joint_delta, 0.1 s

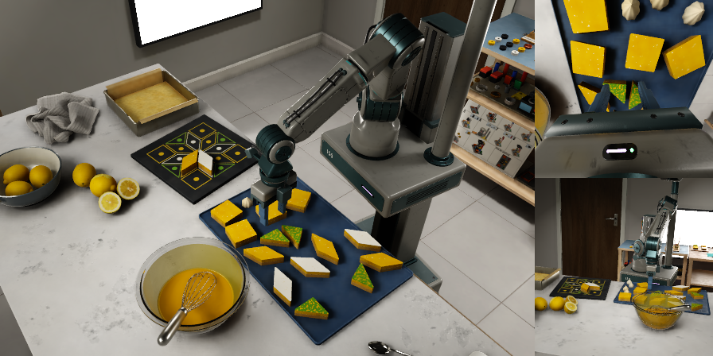R joints -56 33 -46 103 28 56 73, 521 179 74, 1 -1 -100, -97 -26 0, 51. Torso joints 510. Base. Camera 975 954 1004, -36 -65 -67, -87 49 1

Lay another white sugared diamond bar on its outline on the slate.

R450527503469522510557500 B500500500
